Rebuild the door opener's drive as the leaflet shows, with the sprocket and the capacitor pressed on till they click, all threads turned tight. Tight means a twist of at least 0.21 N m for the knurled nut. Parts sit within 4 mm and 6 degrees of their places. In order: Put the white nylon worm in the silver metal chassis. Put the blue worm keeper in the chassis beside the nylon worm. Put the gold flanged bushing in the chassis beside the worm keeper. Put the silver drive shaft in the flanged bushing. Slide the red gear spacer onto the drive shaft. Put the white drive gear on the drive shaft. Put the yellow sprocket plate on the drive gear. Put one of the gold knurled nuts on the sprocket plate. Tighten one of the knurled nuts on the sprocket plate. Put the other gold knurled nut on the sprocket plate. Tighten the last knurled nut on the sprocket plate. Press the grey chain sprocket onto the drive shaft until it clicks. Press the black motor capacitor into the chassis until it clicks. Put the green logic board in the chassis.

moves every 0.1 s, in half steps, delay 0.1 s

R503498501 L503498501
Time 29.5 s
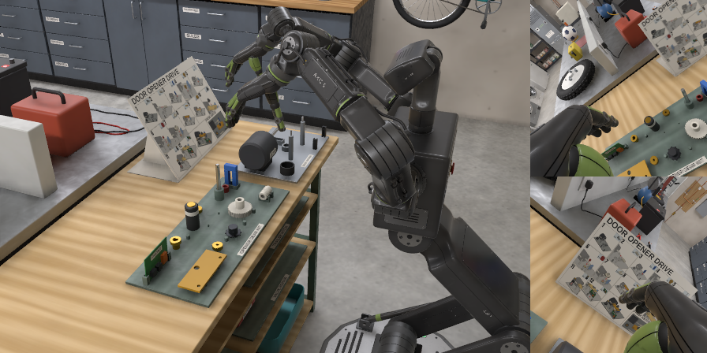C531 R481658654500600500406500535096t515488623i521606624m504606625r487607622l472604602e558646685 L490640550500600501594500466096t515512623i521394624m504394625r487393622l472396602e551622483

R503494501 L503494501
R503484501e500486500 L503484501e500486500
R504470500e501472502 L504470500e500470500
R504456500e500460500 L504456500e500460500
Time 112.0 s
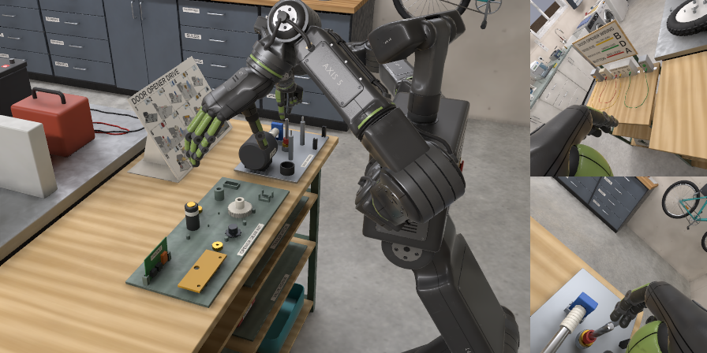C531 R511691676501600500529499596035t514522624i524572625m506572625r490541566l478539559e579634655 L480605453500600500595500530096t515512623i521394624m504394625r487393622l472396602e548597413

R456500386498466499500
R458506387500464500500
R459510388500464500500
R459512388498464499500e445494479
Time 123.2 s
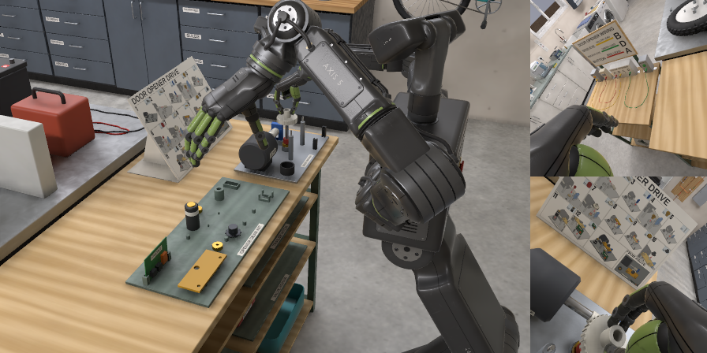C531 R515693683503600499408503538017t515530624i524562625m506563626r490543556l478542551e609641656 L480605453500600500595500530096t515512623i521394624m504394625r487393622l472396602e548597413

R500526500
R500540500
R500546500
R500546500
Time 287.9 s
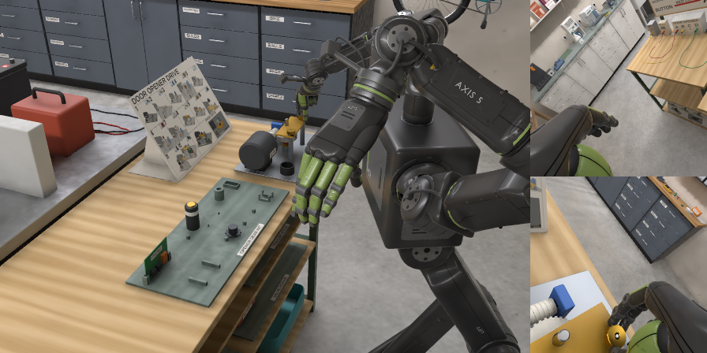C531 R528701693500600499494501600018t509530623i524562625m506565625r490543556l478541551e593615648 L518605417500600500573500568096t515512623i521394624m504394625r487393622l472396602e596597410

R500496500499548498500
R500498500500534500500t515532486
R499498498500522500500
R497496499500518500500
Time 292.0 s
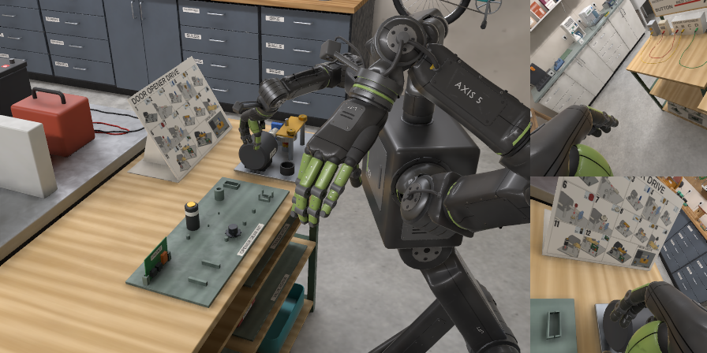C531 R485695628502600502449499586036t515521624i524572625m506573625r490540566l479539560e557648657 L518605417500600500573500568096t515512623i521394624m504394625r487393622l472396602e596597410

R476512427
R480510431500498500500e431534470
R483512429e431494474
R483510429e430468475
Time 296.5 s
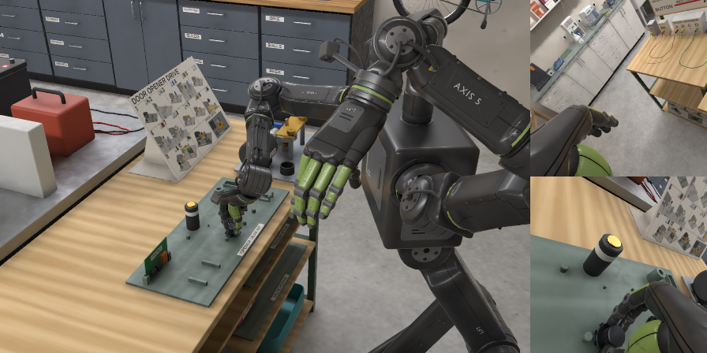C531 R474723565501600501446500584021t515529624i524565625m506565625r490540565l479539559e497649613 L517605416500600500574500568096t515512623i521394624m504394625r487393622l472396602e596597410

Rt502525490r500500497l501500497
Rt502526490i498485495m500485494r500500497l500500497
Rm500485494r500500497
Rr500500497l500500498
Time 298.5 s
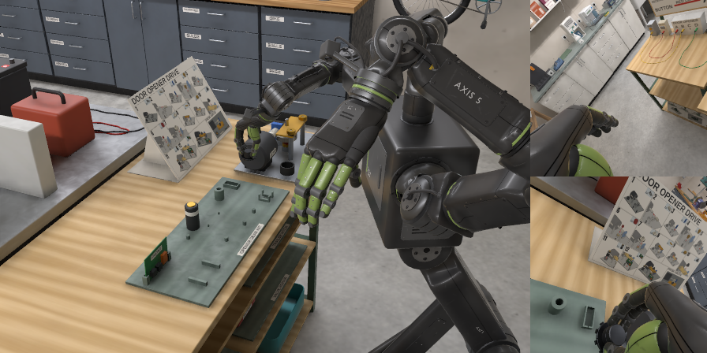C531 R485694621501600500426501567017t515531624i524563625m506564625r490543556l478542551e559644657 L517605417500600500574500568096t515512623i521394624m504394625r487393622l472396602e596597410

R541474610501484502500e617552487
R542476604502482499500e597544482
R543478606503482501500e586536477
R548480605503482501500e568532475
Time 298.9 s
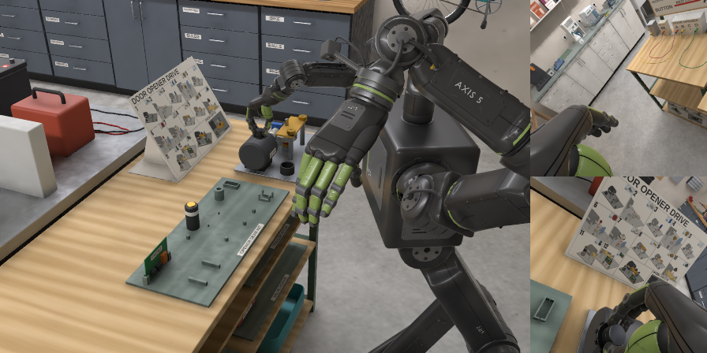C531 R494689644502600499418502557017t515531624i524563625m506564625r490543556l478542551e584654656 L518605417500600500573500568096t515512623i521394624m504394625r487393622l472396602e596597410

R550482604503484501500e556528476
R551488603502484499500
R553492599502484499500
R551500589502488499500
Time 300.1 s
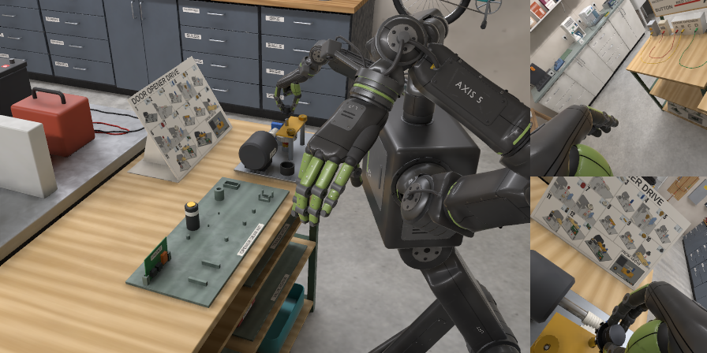C531 R515690684502600500409502540017t515531624i524563625m506564625r490543556l478542551e602663648 L518605417500600500574500568096t515512623i521394624m504394625r487393622l472396602e596597410

R498500497499498498500
R497500492499496498500
R497504492
R498506497500498500500
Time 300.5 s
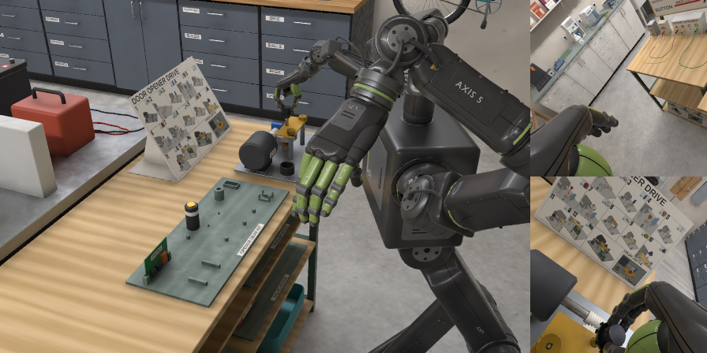C531 R515690684503600499408503539017t515531624i524563625m506564625r490543556l478542551e602663648 L518605417500600500574500568096t515512623i521394624m504394625r487393622l472396602e596597410

R497508499
R499508498
R499508498
R499508498
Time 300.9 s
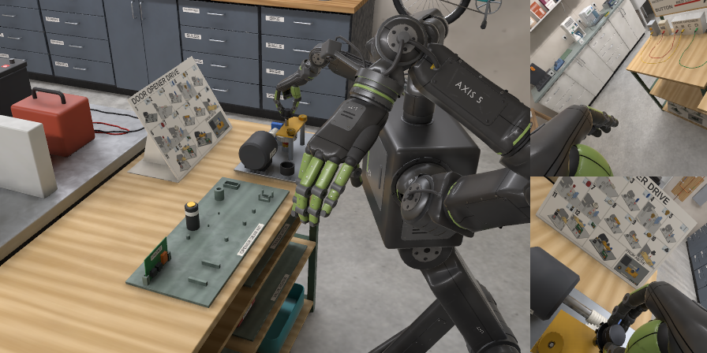C531 R515693684502600499408503538017t515531624i524563625m506564625r490543556l478542551e603663648 L518605417500600500574500568096t515512623i521394624m504394625r487393622l472396602e596597410

R499508498
R498508497
R496506498
R496506498
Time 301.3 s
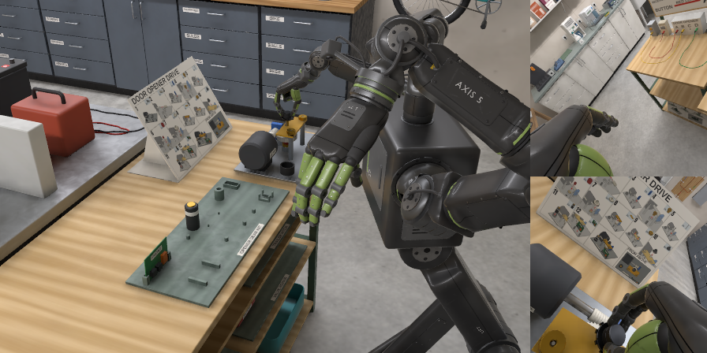C531 R515695684502600499408503538017t515531624i524563625m506564625r490543556l478542551e603663647 L518605417500600500574500568096t515512623i521394624m504394625r487393622l472396602e596597410

R499506498
R499508498
R499508498
R498508497
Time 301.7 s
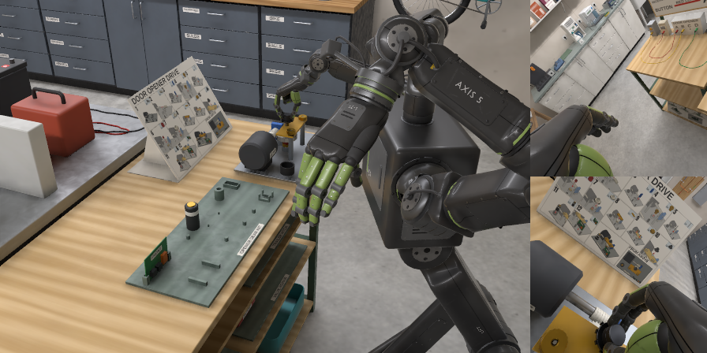C531 R515697684502600499408503538017t515531624i524563625m506564625r490543556l478542551e604664647 L518605417500600500574500568096t515512623i521394624m504394625r487393622l472396602e596597410

R498504497
hold
R499500498
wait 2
R497502499
R499506498
R499510498
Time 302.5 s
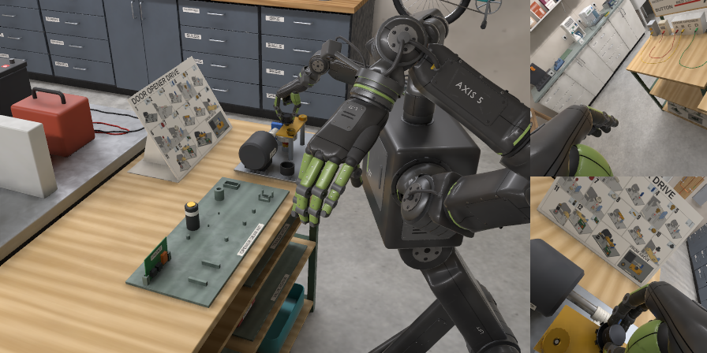C531 R515698684502600499408502538017t515531624i524563625m506564625r490543556l478542551e604664647 L518605417500600500574500568096t515512623i521394624m504394625r487393622l472396602e596597410

R500512500
R500516500
R500520500e501508497
R501522502e502510496
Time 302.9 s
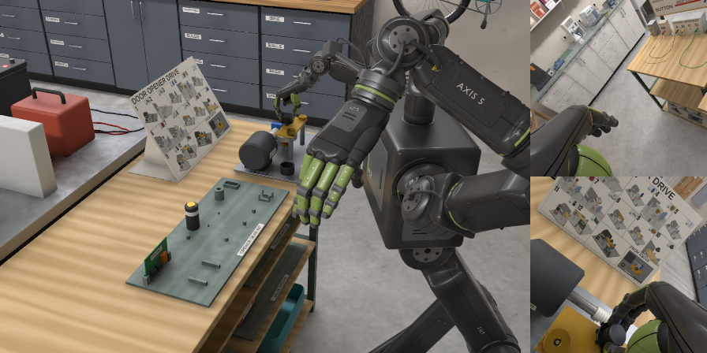C531 R515698683501600500408501538017t515531623i524563625m506564625r490543556l478542551e604664647 L518605416500600500574500568096t515512623i521394624m504394625r487393622l472396602e596597410

R501526502e502508496
R501528502
R498500504500500500500
hold
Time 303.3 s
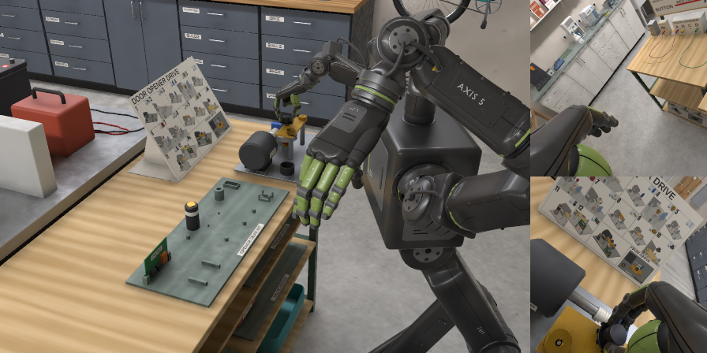C531 R515699683501600500408501538017t515531623i524563625m506563624r490543556l478542551e604665646 L518605416500600500574500568096t515512623i521394624m504394625r487393622l472396602e596597410

hold
hold
R499502498
hold
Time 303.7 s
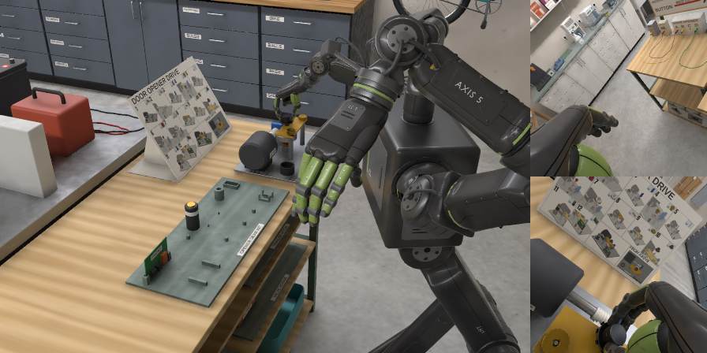C531 R515699684501600500408501538017t515531623i524563625m506564625r490543556l478542551e604665647 L518605417500600500574500568096t515512623i521394624m504394625r487393622l472396602e596597410

R497498499
hold
hold
hold
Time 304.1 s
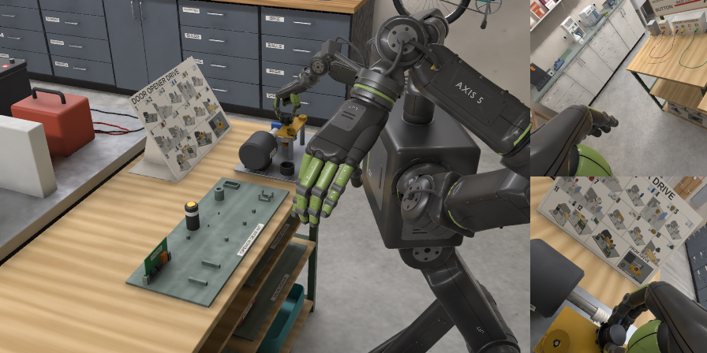C531 R515698684501600500408501538017t515531623i524563625m506564625r490543556l478542551e604665647 L518605417500600500573500568096t515512623i521394624m504394625r487393622l472396602e596597410

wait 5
R499500498t502514496i499493498m500493497
R499502498t499500500i500499500m500499500
R497502499500498500500t500498500i500502500m500502500
Rt500497500i500504500m500504500
Rt500495500i500506500m500506500r500499502l500499501
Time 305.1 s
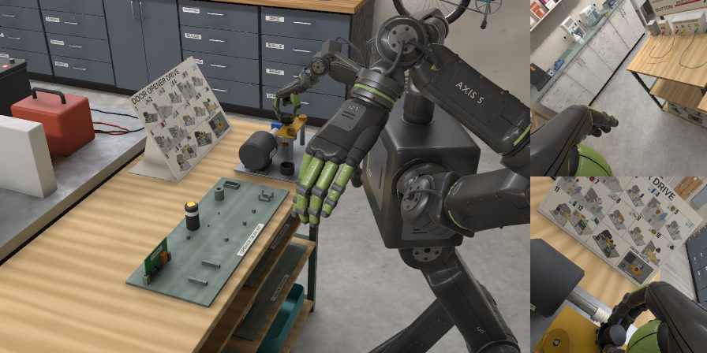C531 R515699684501600500407501537022t515528624i525565625m506565625r490543556l478542551e604665646 L518605417500600500574500568096t515512623i521394624m504394625r487393622l472396602e596597410

Rt500495500i499505500r500496503l501497503
Ri499502500m500502500r500499505l500499504
Rr500499504l500499503
Rr500501505l500501504
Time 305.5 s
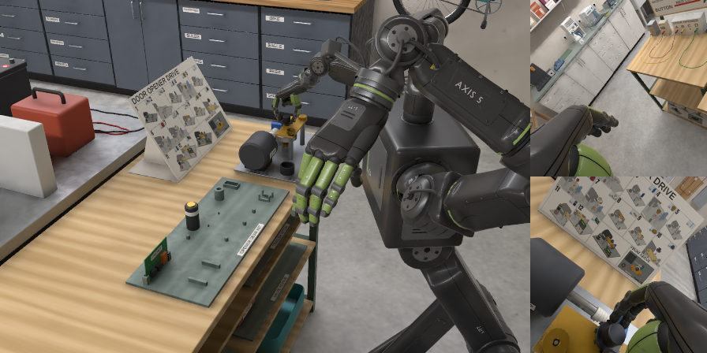C531 R515699684501600500407501537032t515524624i524570625m506570625r490541560l478540554e604665647 L518605417500600500574500568096t515512623i521394624m504394625r487393622l472396602e596597410

Rl501499504
R498498497r500500502l501499504
R495498496r500500502
R495498496
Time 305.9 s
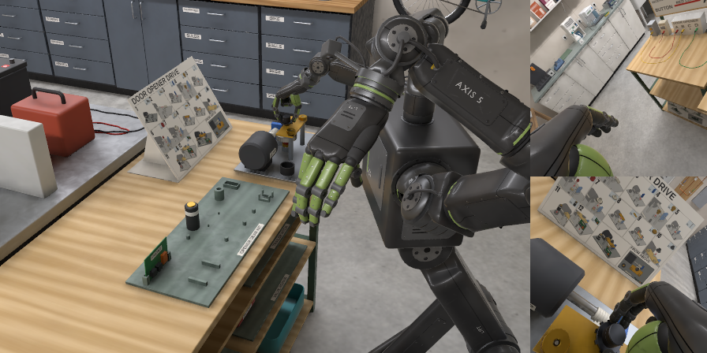C531 R514699684501600500407501537032t515523624i524569625m506570625r490541564l479539559e604665646 L518605417500600500574500568096t515512623i521394624m504394625r487393622l472396602e596597410

Rr500499501
Rr500499501
hold
R499492498t500492500i500509500m500508500
R498474497
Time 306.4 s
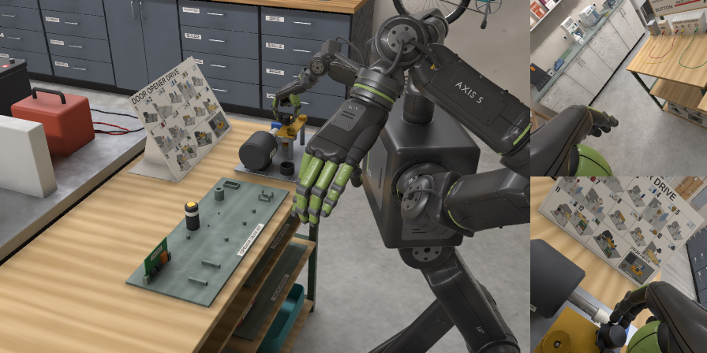C531 R514699683501600500407501537032t515523624i524570625m506570625r490540566l479539560e604665647 L518605417500600500574500568096t515512623i521394624m504394625r487393622l472396602e596597410

R493458490
R479450466
R462452441499498498500e480488514
R449464419499496498500e474490515
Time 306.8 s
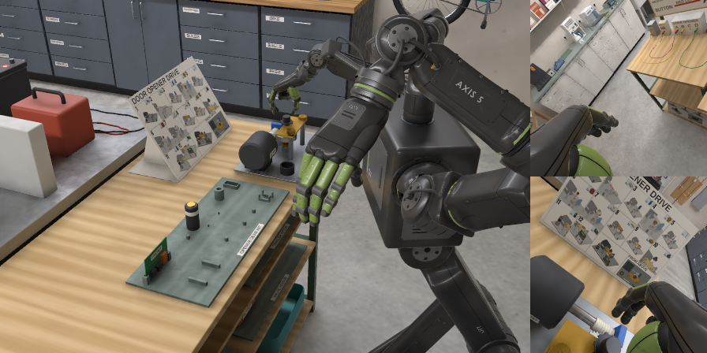C531 R512690679501600500407501537048t515516624i524578625m506578625r490540566l479539560e602662648 L518605417500600500574501568096t515512623i521394624m504394625r487393622l472396602e596597410

R439476404500494500500e466484518
R435486399500492500500e460482520
R437492400500492500500e451482521
R435494399500492500500e438476523
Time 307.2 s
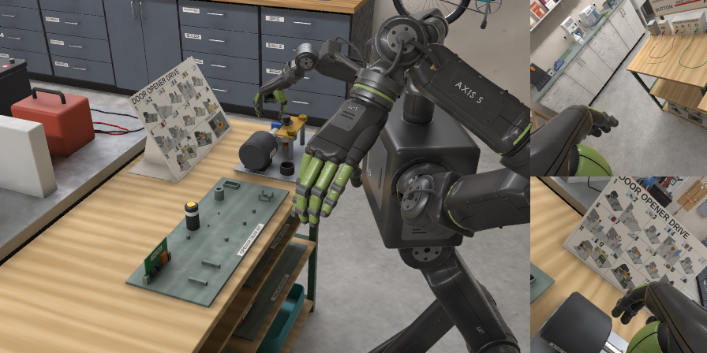C531 R499686659501600500406501533048t515515624i524578625m506578625r490540566l479539560e595659652 L518605417500600500574500568096t515512623i521394624m504394625r487393622l472396602e596597410

R437498400499492498500
R437500400499492498500
R437500400500492500500
R437502400500492500500
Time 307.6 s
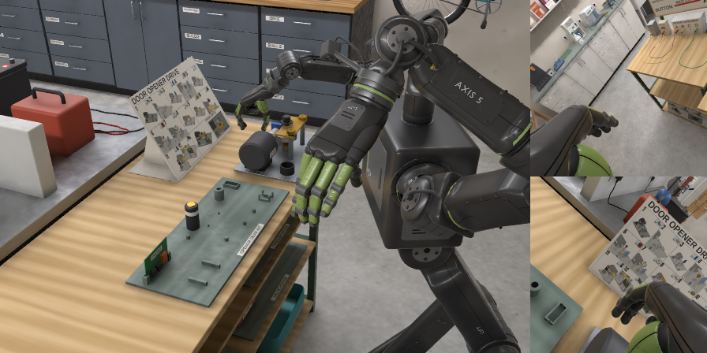C531 R486686638502600501404501528048t515515624i524578625m506578625r490540566l479539560e581653656 L518605417500600500574500568096t515512623i521394624m504394625r487393622l472396602e596597410

R438504402498492501500
R439506401498492501500
R439506401500494500500
R439508401500494500500e390460478
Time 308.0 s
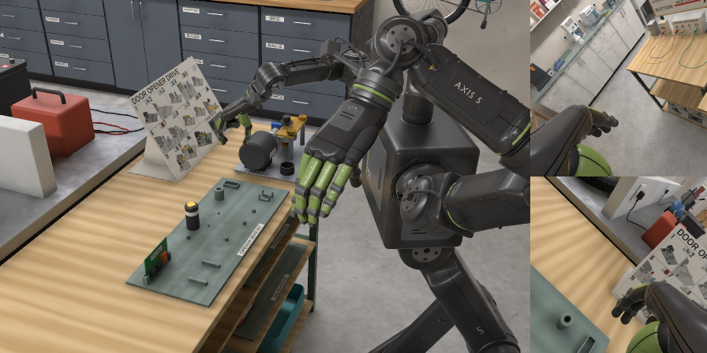C531 R471687614502600501402501522048t515515624i524578625m506578625r490540566l479539560e554642656 L517605417500600500574500568096t515512623i521394624m504394625r487393622l472396602e596597410

R438510402501492502500e391460468
R438510402501492502500e391466458
R441514403500492500500e396476450
R441518403498494501500e399482441
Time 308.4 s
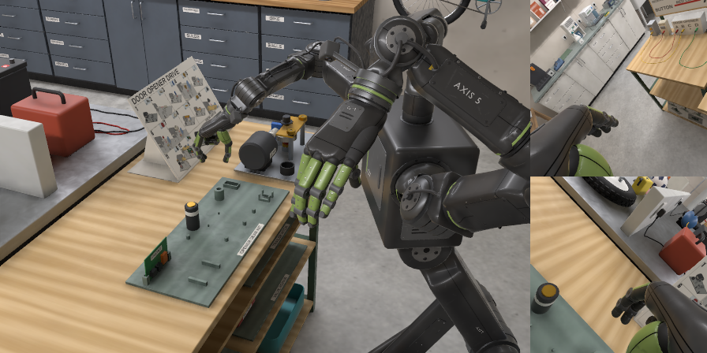C531 R457690593502600502401501516048t515515624i524578625m506578625r490540566l479539560e530635648 L517605417500600500574500568096t515512623i521394624m504394625r487393622l472396602e596597410

R445524409498494501500e409490438
R453526421e423498441
R464528437e442504450
R476532458499498503500
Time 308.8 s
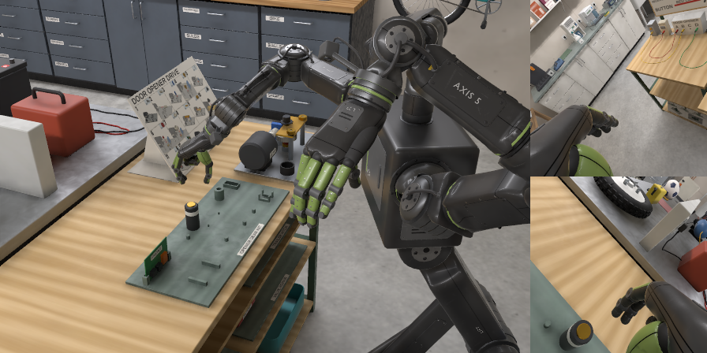C531 R448696577502600501401501514048t515515624i524578625m506578625r490540566l479539560e516634638 L517605416500600500573500568096t515512623i521394624m504394625r487393622l472396602e596597410

R488528479
R498514494
R500502500500500500500
hold
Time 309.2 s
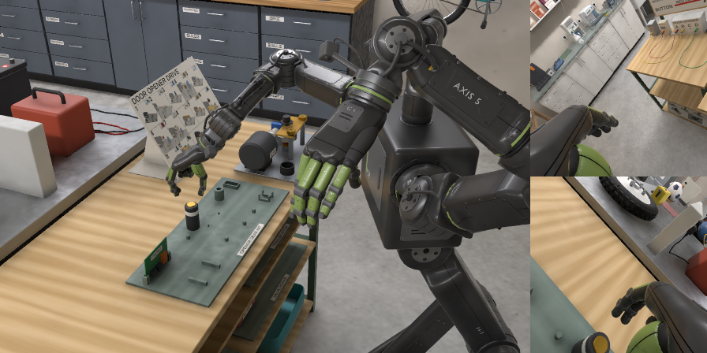C531 R445700573501600501401501513048t515515624i524578625m506578625r490540566l479539560e511636632 L517605417500600500574500568096t515512623i521394624m504394625r487393622l472396602e596597410

hold
R503498501
hold
R505508504
R508520504
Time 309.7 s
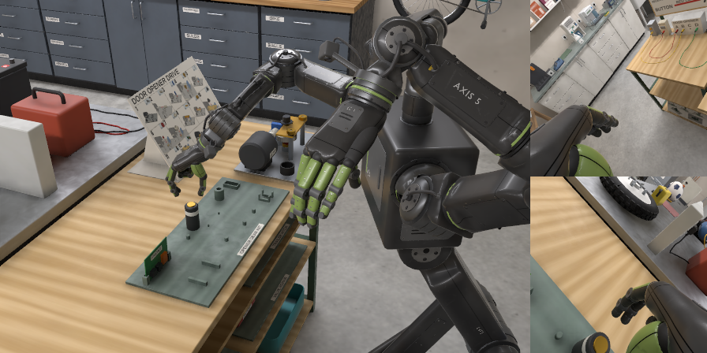C531 R445701573501600501401501513048t515515624i524578625m506578625r490540566l479539560e511636632 L517605416500600500574500568096t515512623i521394624m504394625r487393622l472396602e596597410

R507532503499500498500
R504538502
R501540502
R501534502
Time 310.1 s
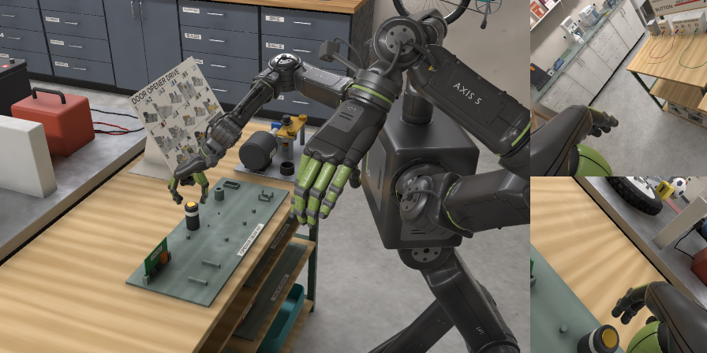C531 R446708573502600501401502513048t515515624i524578625m506578625r490540566l479539560e510639632 L517605417500600500574500568096t515512623i521394624m504394625r487393622l472396602e596597410

R501528502e494510495
R503522501e497504495
R502512499
hold
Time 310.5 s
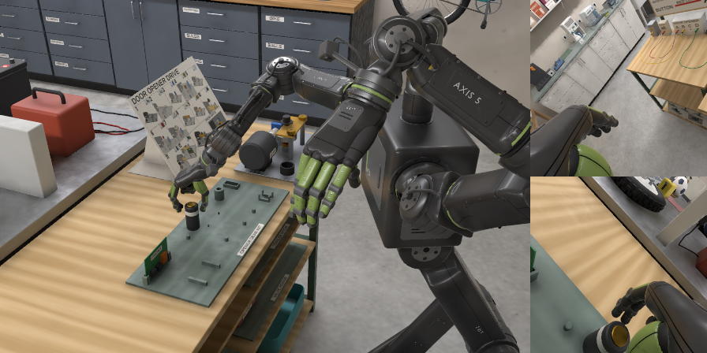C531 R446715573502600501401502513048t515515624i524578625m506578625r490540566l479539560e509641632 L517605416500600500574500568096t515512623i521394624m504394625r487393622l472396602e596597410

R501492502498502501500
hold
R501500502500500500500t500502500i500498500m500498500
Rt500512500i500488500m500488500
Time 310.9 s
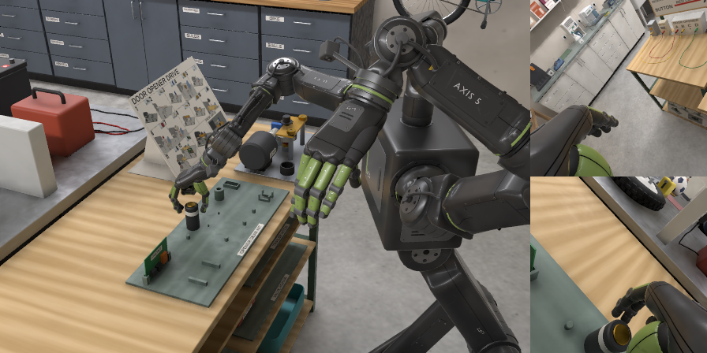C531 R446714573501600500401501513048t515515624i524578625m506578625r490540566l479539560e509642632 L517605417500600500573500568096t515512623i521394624m504394625r487393622l472396602e596597410

R503498501
Rt500510500i500490500m500490500
Rt501500500i499500500m500499500
Rt502513497i499495498m500494497r500500498l500501498
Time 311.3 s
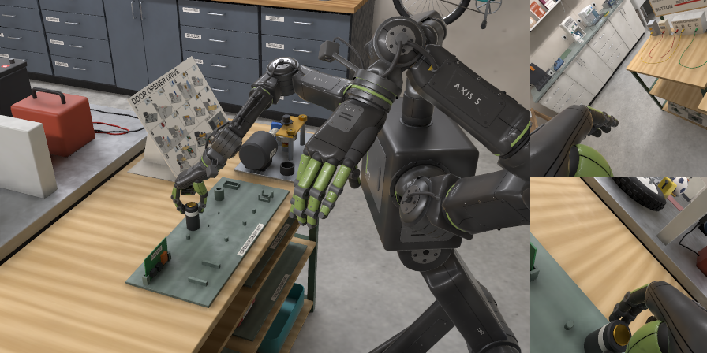C531 R446714573501600501401501513032t514522625i524568626m506569626r490540566l479539560e509642632 L517605416500600500573500568096t515512623i521394624m504394625r487393622l472396602e596597410

Rt503525493i498490497m500489495r500500497l501500497
Rt503530490i499486496m500486494r500500497l501500497
Rr500500497l501500497
Rt502530490i498484496m499484494r500500497
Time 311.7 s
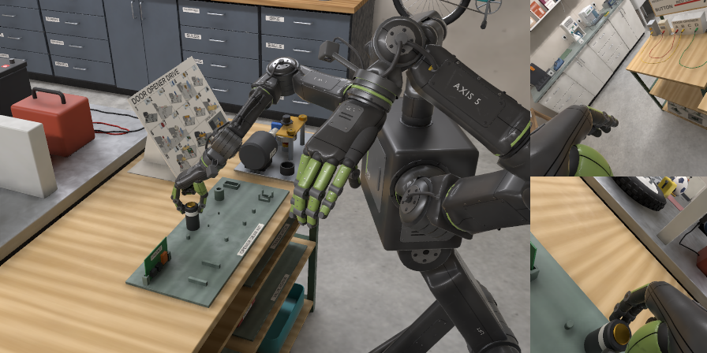C531 R446714573502600501401501513029t515525624i524568625m507569625r490540562l479539556e509642632 L517605417500600500574500568096t515512623i521394624m504394625r487393622l472396602e596597410

Rr500500497l500500498
Rr500500497l500500498
hold
Rt503530489r500501498l500501498
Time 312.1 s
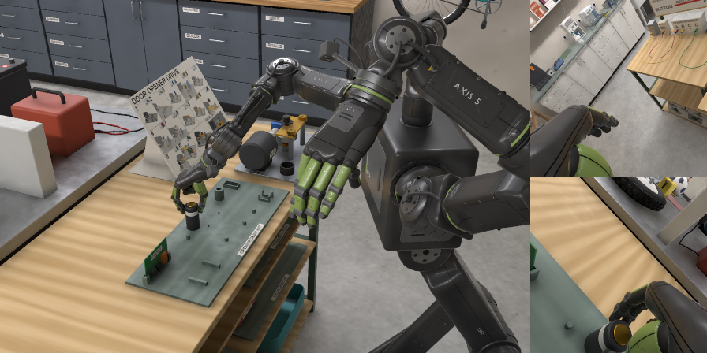C531 R446714573502600501401501513029t514524624i524568625m506568625r490540559l479539553e509642632 L517605416500600500573500568096t515512623i521394624m504394625r487393622l472396602e596597410

hold
R504498502
R505498504r499501499l500501499
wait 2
R503494501r500501499l500501499
